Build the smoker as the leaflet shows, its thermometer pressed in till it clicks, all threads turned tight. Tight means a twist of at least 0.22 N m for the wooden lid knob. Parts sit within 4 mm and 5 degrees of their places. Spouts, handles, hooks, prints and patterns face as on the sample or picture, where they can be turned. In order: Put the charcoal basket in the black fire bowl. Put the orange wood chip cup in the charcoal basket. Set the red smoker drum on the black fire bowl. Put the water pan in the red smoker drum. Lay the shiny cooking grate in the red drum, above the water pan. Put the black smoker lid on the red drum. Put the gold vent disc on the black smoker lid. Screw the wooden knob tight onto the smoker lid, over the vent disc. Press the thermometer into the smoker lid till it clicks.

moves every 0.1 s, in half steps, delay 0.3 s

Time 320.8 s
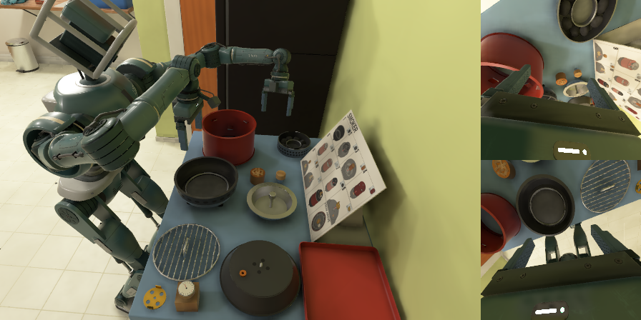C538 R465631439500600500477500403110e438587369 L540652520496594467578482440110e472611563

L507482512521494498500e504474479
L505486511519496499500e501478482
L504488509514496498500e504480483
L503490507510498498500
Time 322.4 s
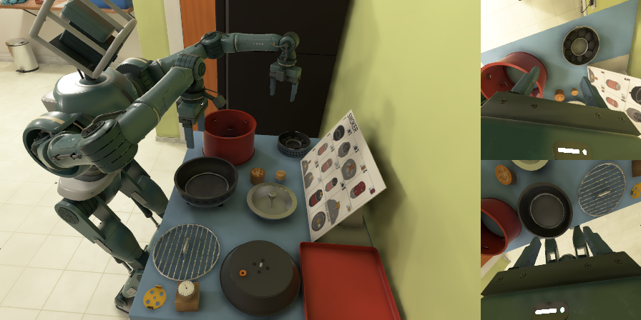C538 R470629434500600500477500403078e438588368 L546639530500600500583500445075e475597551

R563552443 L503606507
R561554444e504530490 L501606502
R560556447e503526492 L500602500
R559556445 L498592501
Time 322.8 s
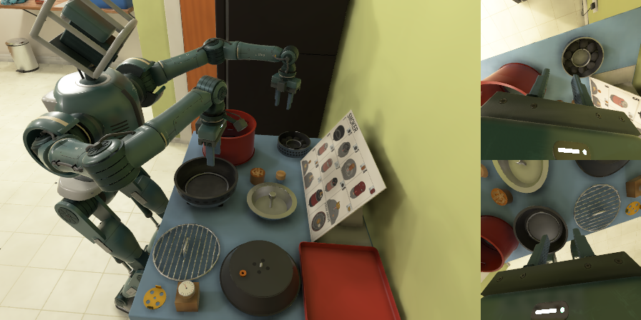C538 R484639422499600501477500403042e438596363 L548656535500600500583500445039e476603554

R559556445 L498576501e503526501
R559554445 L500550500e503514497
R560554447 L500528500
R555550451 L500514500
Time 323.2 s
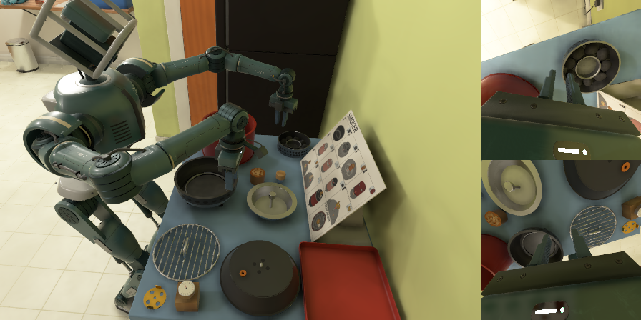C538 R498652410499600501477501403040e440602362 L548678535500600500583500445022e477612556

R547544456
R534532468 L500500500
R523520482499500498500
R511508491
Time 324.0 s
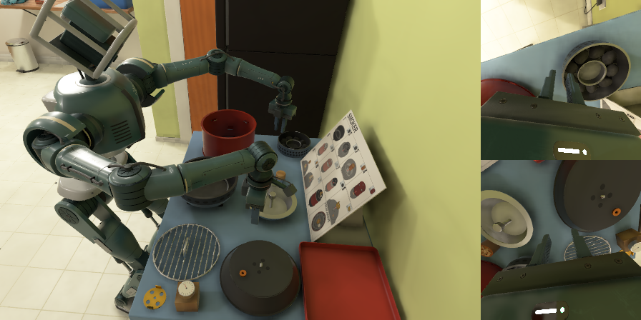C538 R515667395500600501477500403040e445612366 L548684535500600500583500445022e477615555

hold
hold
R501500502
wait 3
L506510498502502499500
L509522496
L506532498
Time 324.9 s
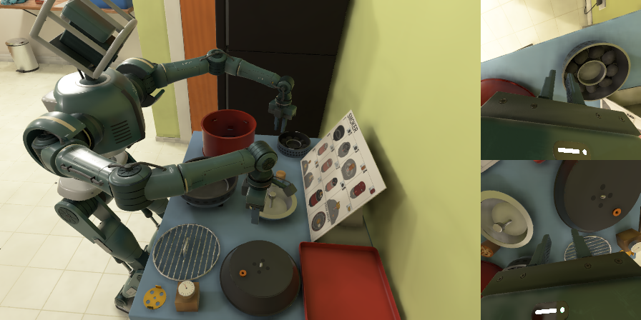C538 R515667395500600500477500403040e445612366 L548683535500600500583500445022e477615555

L502536499
L500530500
L500522500
L500510500
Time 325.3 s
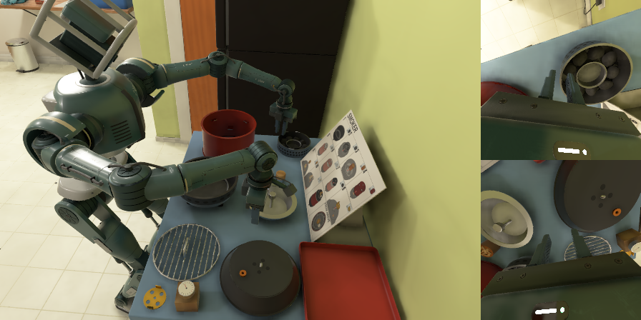C538 R515667395500600500477500403040e445612366 L549688535500600501583500444022e478617553

hold
hold
L500500500500500500478
hold
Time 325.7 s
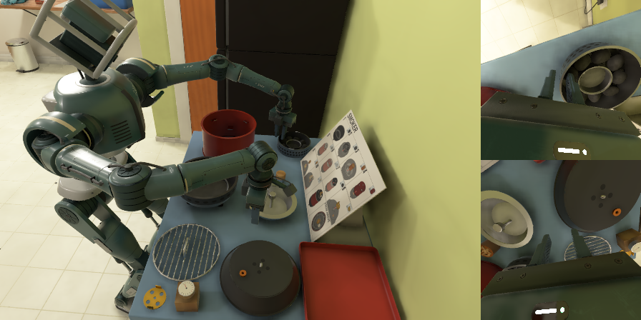C538 R515667395500600500477500403040e445612366 L549692535500600501583500444022e479620553

hold
hold
hold
hold
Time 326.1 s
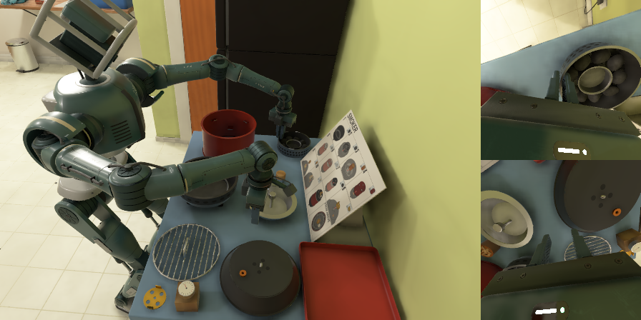C538 R515667395500600500477500403040e445612366 L549692535500600501583500444004e479620553

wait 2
L500484500
L500464500
L499432498
L495406493
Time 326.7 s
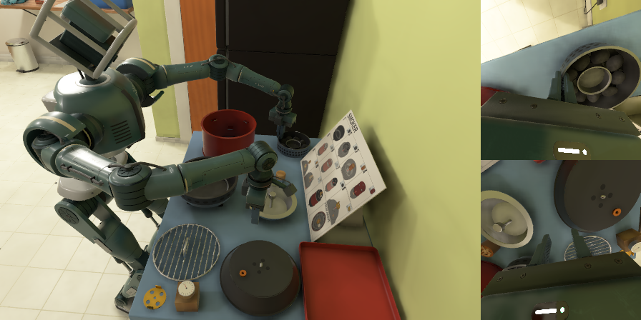C538 R515667395500600500477500403040e445612366 L549692535500600501583500444003e479620553

L486396488
L475396482
L462404471
L450412458e474454526
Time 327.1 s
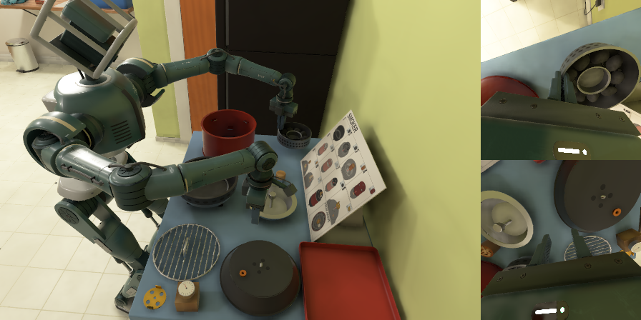C538 R515667395500600500477500403040e445612366 L548677534500600501583501444003e477614554

L437428448e472458527
L428444443e474470526
L422460437e477478523
L419472432e479480517
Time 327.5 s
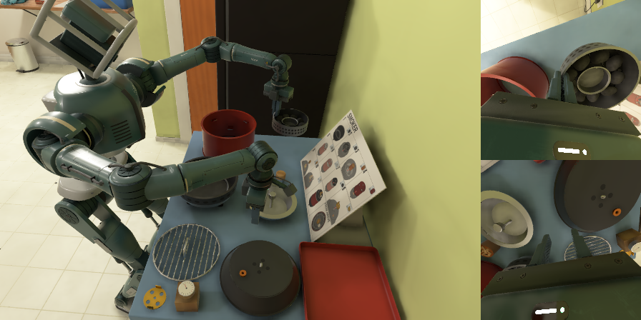C538 R515667395500600500477500403040e445612366 L539657527500600501583501444003e473604560

L417480433e485482511
L415486432e491486504
L417488431e495484498
L417486431e499484492
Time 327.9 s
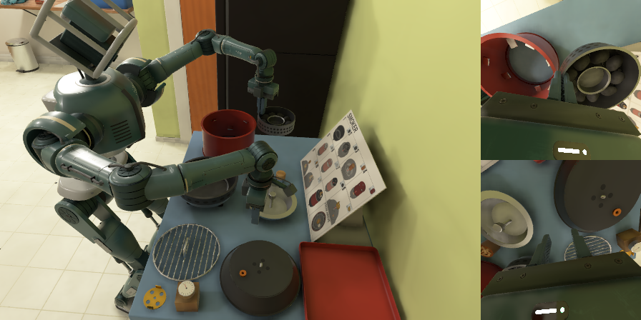C538 R515667395500600500477500403040e445612366 L521649513500600501583501444003e468598564

L416486429e502480484
L416488429e503476477
L417486431e505472472
L417486431e507470465
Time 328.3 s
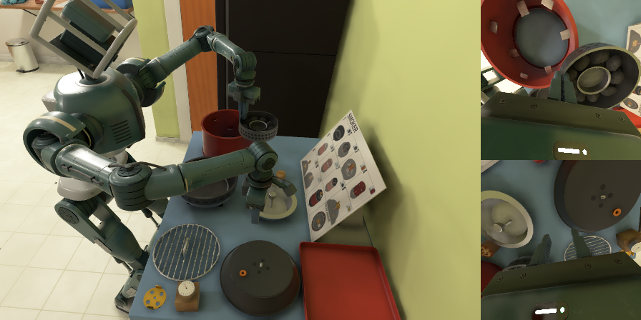C538 R515667395500600500477500403040e445612366 L503647498500600501583501444003e467594564

L417492431e510470457
L417498431e511472450
L418512435e514476444
L422530437e515482437
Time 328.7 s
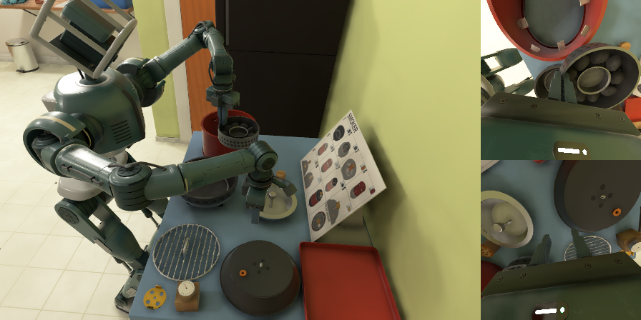C538 R515667395500600500477500403040e445612366 L487645485500600501583501444003e468588557

L431554444e519492436
L443572452e522506434
L459588465e526520437
L474596479e526530448
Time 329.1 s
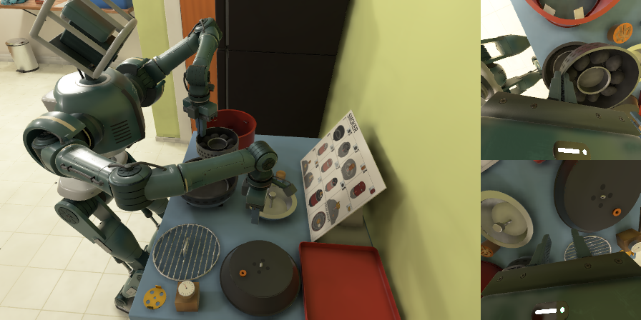C538 R515667395500600500477500403040e445612366 L469648471500600501583501444003e471583544

L486588488e522532460
L496572495e516528471
L499550498
L500528500
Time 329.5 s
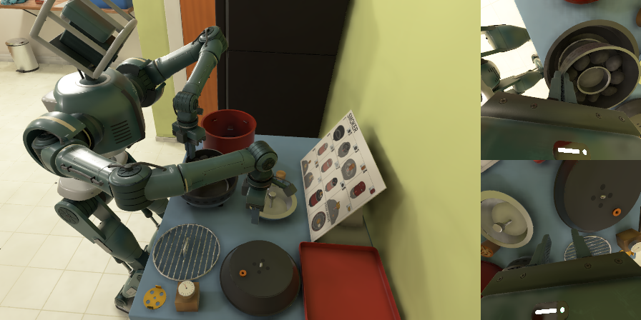C538 R515667395500600500477500403040e445612366 L459667463500600501583501444003e477586530

L500510500
L500504500
hold
hold
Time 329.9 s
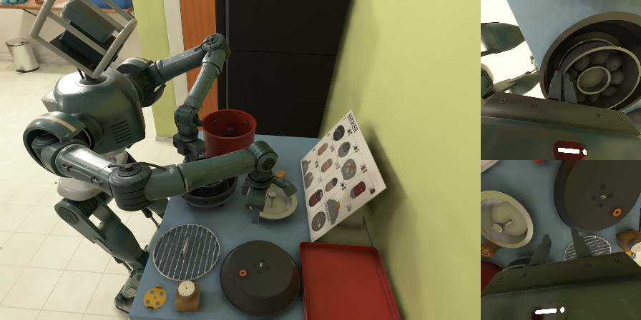C538 R515667395500600500477500403040e445612366 L458679462499600501583501444003e480591526

hold
L502496499498500496500
L502498499
L503508497497500497500
L504518494497500497500
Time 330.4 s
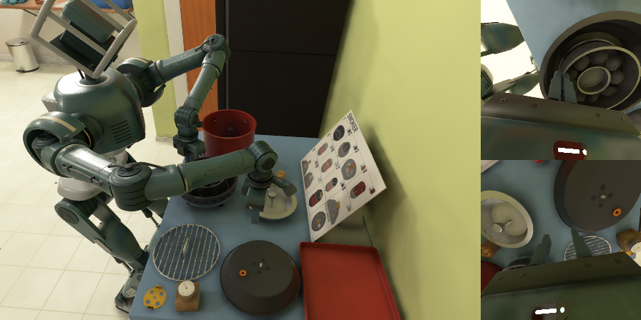C538 R515667395500600500477500403040e445612366 L458680462500600501583501444003e480592525

L504522494496500495500
L501520497
L500516500
L500512500
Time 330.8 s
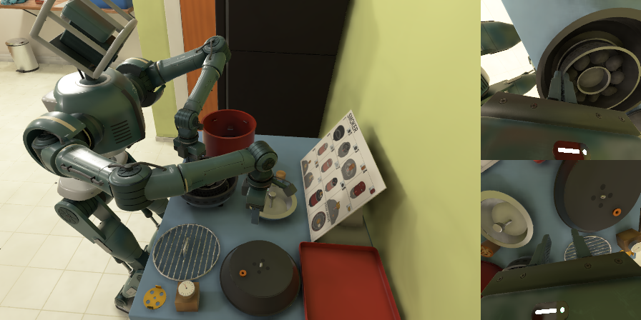C538 R515667395500600500477500403040e445612366 L459683461501600500583499444003e480593524

hold
hold
L500500500500500500513
hold
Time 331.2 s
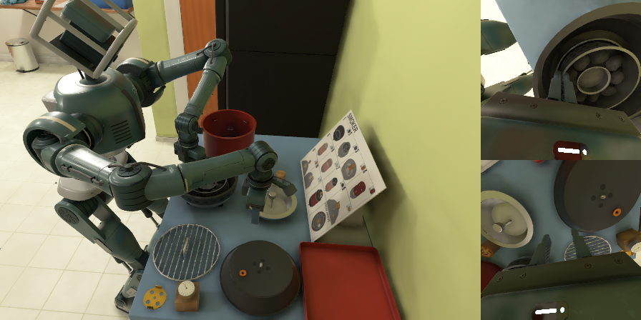C538 R515667395500600500477500403040e445612366 L459687461502600499583498444003e481595523

hold
hold
L500498500
L500482500
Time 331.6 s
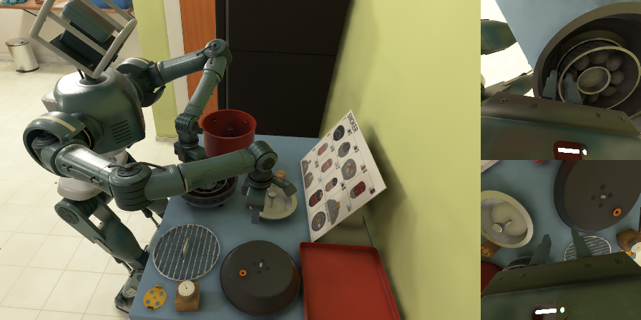C538 R515667395500600500477500403040e445612366 L459687461502600499583498444016e481595523

L504462500
L525444503
L552436504
L578450511
L597470514501500502540e494502537
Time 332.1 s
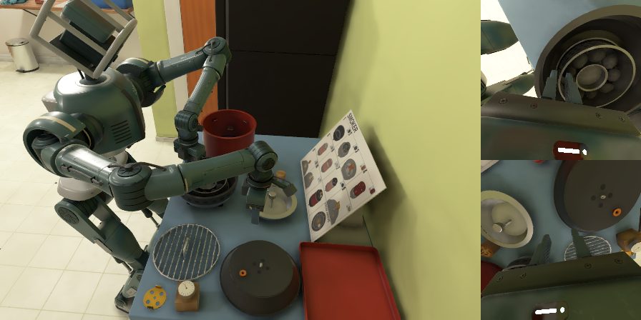C538 R515667395500600500477500403040e445612366 L459683461502600499583498444016e480593525

L608484513501500502540
L609494513502500499540
L608502513502500499540
L608506513500500500539
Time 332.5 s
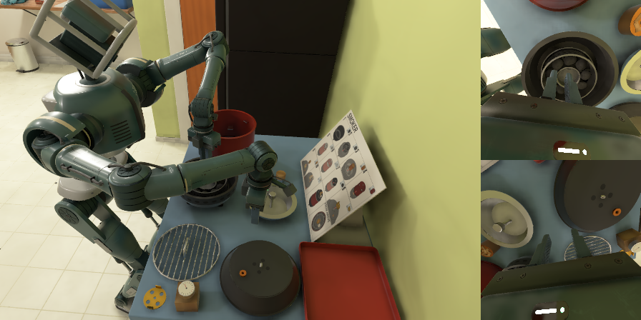C538 R515667395500600500477500403040e445612366 L475672463501600499583498444016e478591534

L609512513
L605520512e513524479
L587532511502500499500
R500500500 L568540506
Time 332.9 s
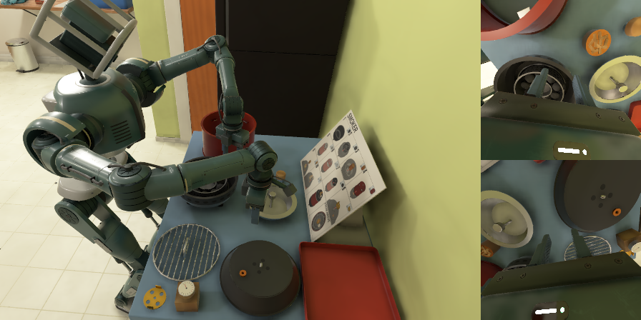C538 R515667395500600500477500403040e445612366 L499671466500600499583499444053e480597536

L540538503
L515528500
L504516500
hold
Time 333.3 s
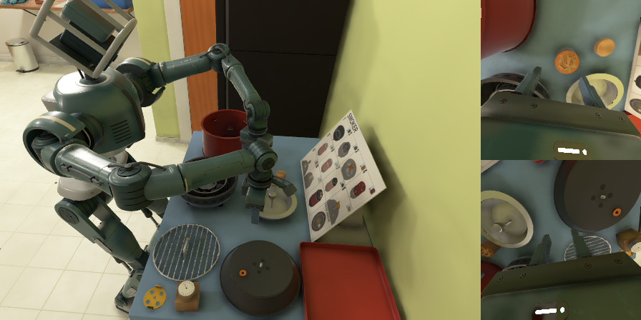C538 R515667395500600500477500403040e445612366 L517676469500600500583500444074e483603532

L500502500
hold
hold
L500514500500498500500
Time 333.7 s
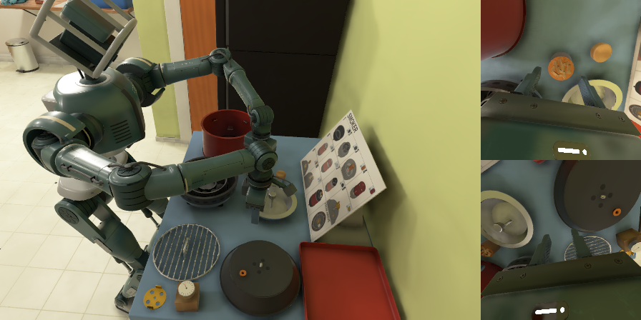C538 R515667395500600500477500403040e445612366 L521682469500600500583500444074e484606530

L498530501
L498544501
L498550501
L500540500501500502500
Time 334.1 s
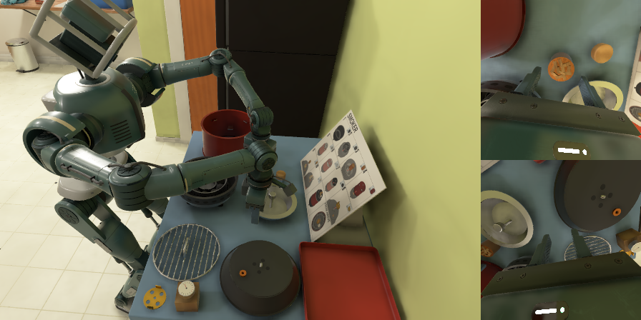C538 R515667395500600500477500403040e445612366 L521684469500600500583500445074e484606530

L500528500
hold
L500504500
hold
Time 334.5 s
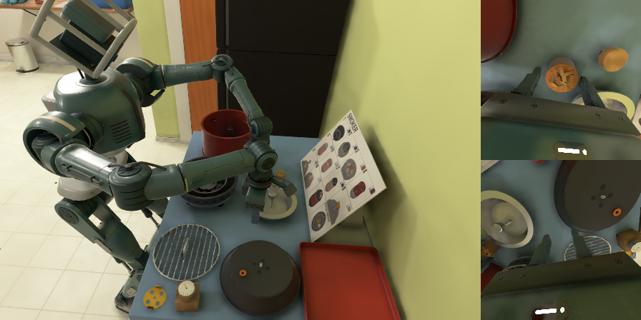C538 R515667395500600500477500403040e445612366 L521693469500600500584501445074e485611529

L500500500500500500460
L500500500500500500460
L500500500500500500460
L500500500500500500460
L500500500500500500490
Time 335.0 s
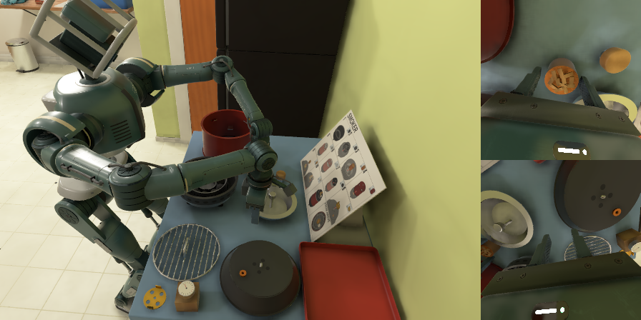C538 R515667395500600500477500403040e445612366 L521694469500600500583501445071e485612529

L500500500500500500490
L500500500500500500490
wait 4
L500484500
L497466499
L495444498
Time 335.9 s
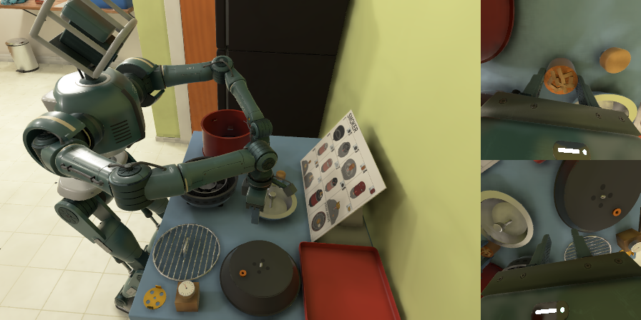C538 R515667395500600500477500403040e445612366 L521694469500600500583500445057e485612529

L490426496
L477414492e487448510
L461414486
L443426478
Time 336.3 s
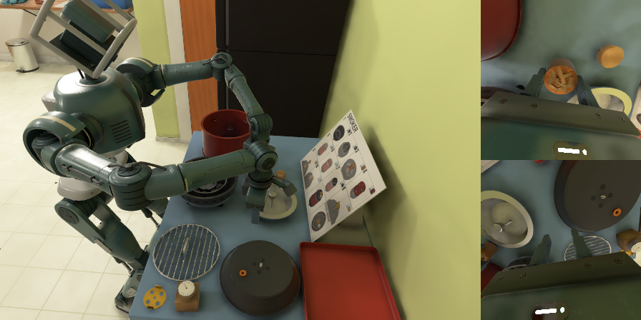C538 R515667395500600500477500403040e445612366 L520687469500600500583500445057e484609530

L427444472
L415466468
L410484466
L407498465e494476481
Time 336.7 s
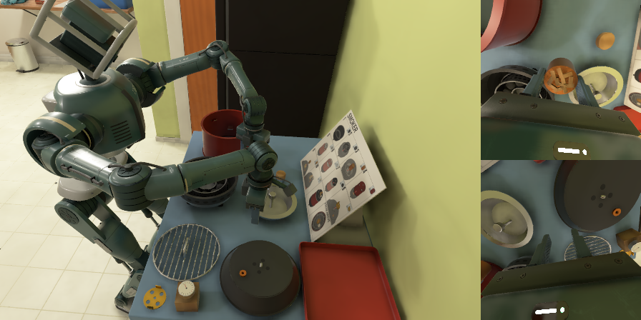C538 R515667395500600500477500403040e445612366 L512669466500600500583500445057e481598532

L407506465e495478474
L410518466e498486468
L418528469
L441538477
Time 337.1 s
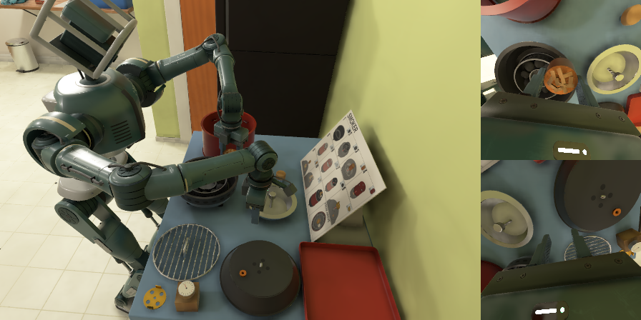C538 R515667395500600500477500403040e445612366 L492665458500600500583500445057e479592530

L463544485
L482536494
L496522500
L500512500
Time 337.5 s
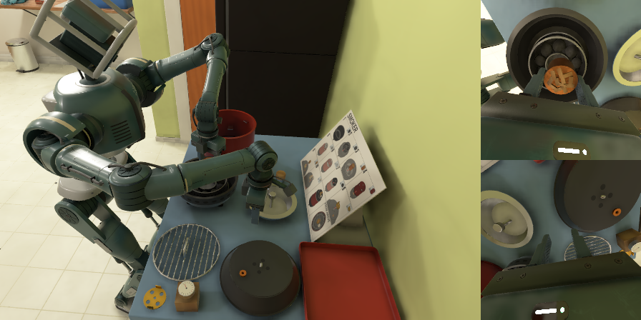C538 R515667395500600500477500403040e445612366 L475671452500600501583500445057e479591522

hold
hold
hold
hold
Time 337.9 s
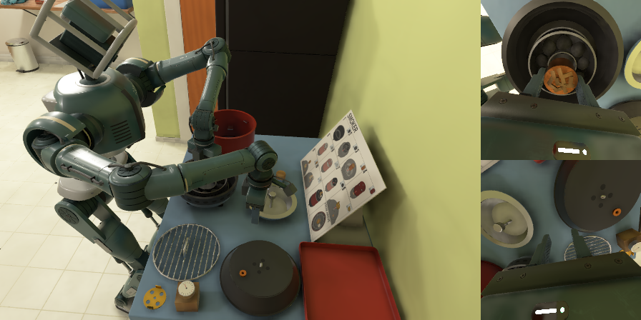C538 R515667395500600500477500403040e445612366 L473677451500600500583501445057e481593520

hold
hold
L501500502
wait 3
L502514499
L504532498499500498500
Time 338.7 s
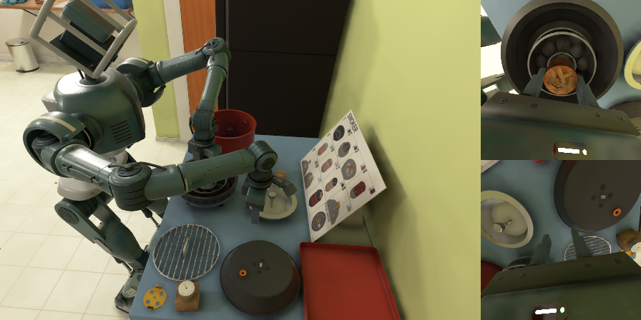C538 R515667395500600500477500403040e445612366 L473677451500600500583500445057e481593520

L504540498
L499538498
L500530500
L500520500
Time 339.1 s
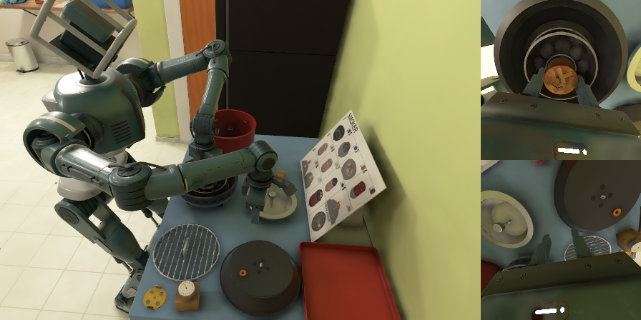C538 R515667395500600500477500403040e445612366 L474681451500600500583500445057e481595519

L500510500
hold
hold
L500502500500500500511
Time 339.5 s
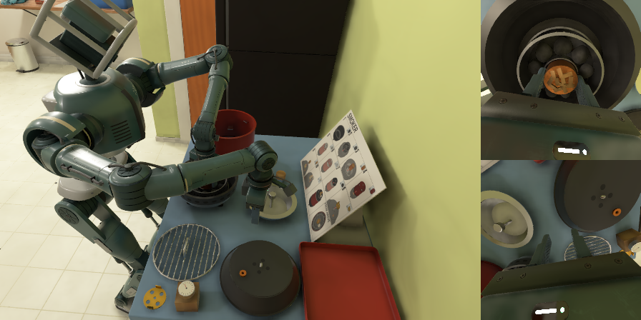C538 R515667395500600500477500403040e445612366 L474687451500600500583500445057e482599518

hold
hold
hold
L500490500
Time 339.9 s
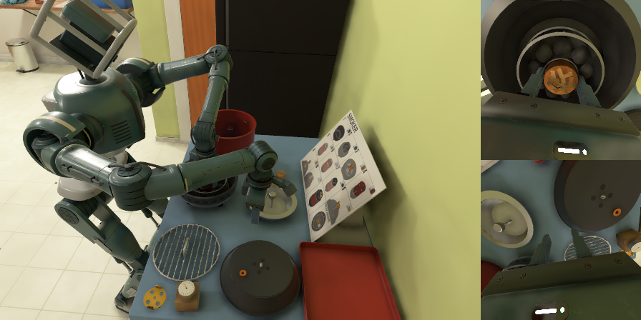C538 R515667395500600500477500403040e445612366 L474687451500600500583500445065e482599517

L500474500
L502450504500504500500e490470513
L502428510500510500500
L506416526500516500500
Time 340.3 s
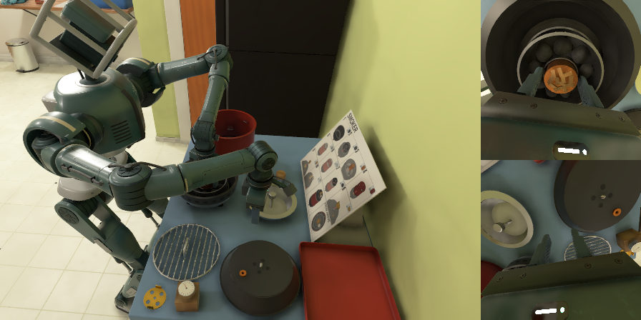C538 R515667395500600500477500403040e445612366 L474687451500600500583500445068e482599518

L511418547500522500500
L515430567501526502500
L517442582501528502500
L518456590500530500460e469496597
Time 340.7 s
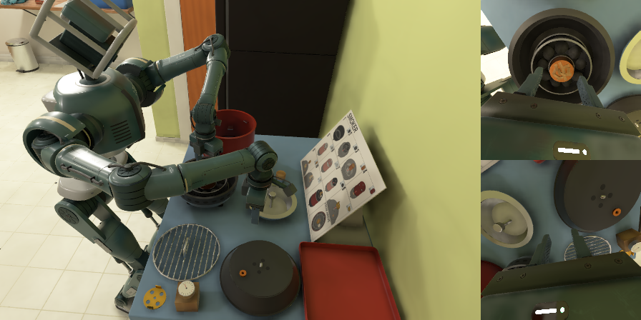C538 R515667395500600500477500403040e445612366 L475670455501600500578499437068e480591524

L520468594500530500500e465504597
L520474598501530502500e462516596
L520480600503530501500e459524593
L520484600502532499500e453530589
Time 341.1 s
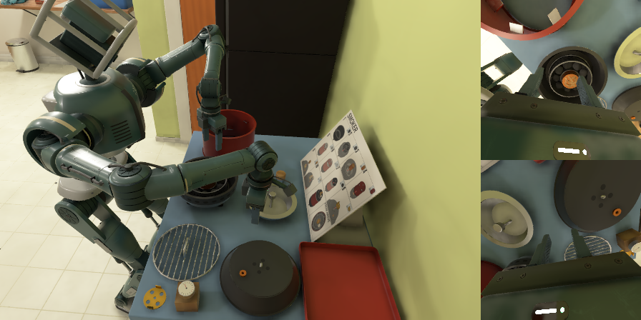C538 R515667395500600500477500403040e445612366 L478658474501600499562499422061e474589545

L523484601500532500500e448534583
L523484601501532502500
L522484599503532501500
L522484599502530499500
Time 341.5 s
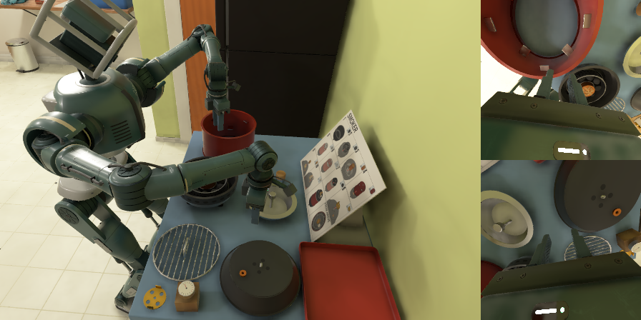C538 R515667395500600500477500403040e445612366 L482654493500600499545499411029e465594566

L523488601502528499500
L524494603502528499500
L523500601500528500500
L521510591500524500500
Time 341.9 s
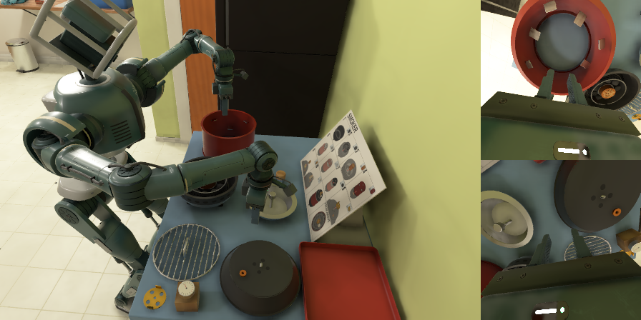C538 R515667395500600500477500403040e445612366 L487650518500600499520499402028e452603581

L516524574502520499500
L511530547503514501500
L506526524503508501500
L503518507502504499500
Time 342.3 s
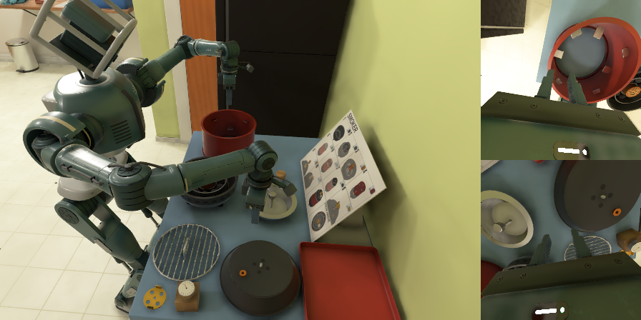C538 R515667395500600500477500403040e445612366 L491651536500600499503499400028e441612590

L501508502
L500502500
hold
hold
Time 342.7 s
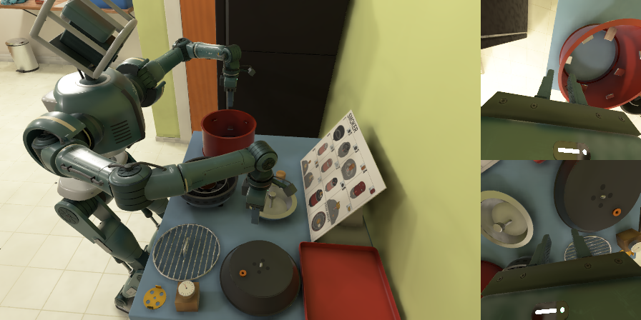C538 R515667395500600500477500403040e445612366 L493656543500600500495500400028e438616592

L502514499500502500500
L504528500
L503544501
L500556500
L500562500
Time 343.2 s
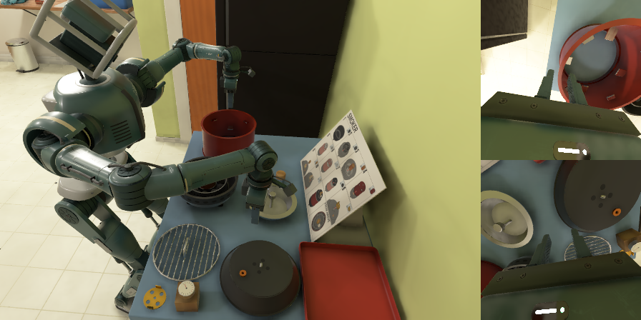C538 R515667395500600500477500403040e445612366 L493657543500600500494500400028e438616592

L500560500
L500556500
L500550500
L500536500
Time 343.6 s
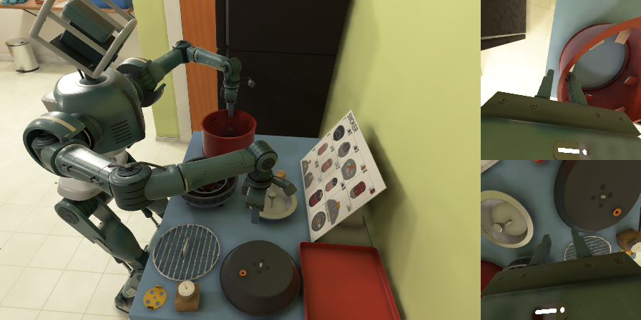C538 R515667395500600500477500403040e445612366 L493671543500600500494500400028e437618592

L500524500
hold
L500502500
hold
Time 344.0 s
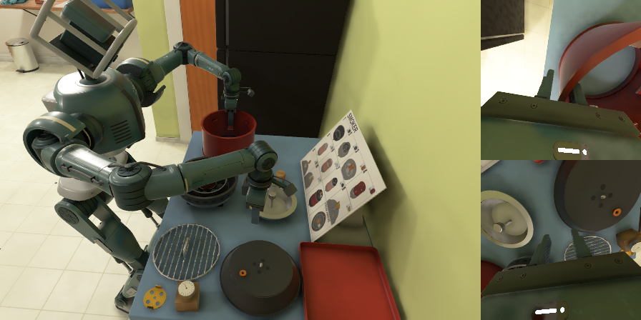C538 R515667395500600500477500403040e445612366 L493680543500600500494500400028e437619592

L500500500499500498472
hold
hold
hold
hold
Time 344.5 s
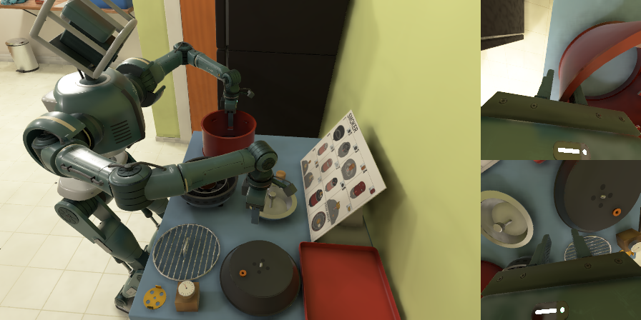C538 R515667395500600500477500403040e445612366 L493681543500600500494500400028e437620592

hold
hold
hold
L500486500496500502500
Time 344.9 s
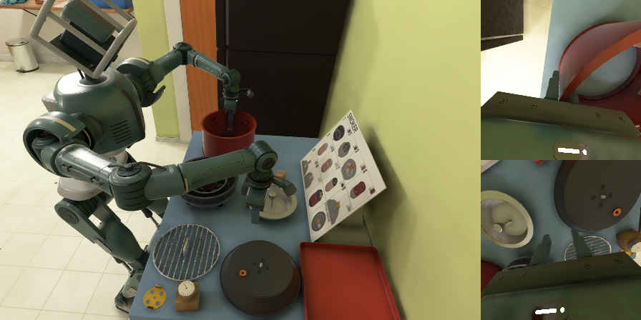C538 R515667395500600500477500403040e445612366 L493681543501600500494500400009e436620593

L501472497494500500500
L501448493489500500500
L500426489489500500500
L495402474487500501500
L490396461
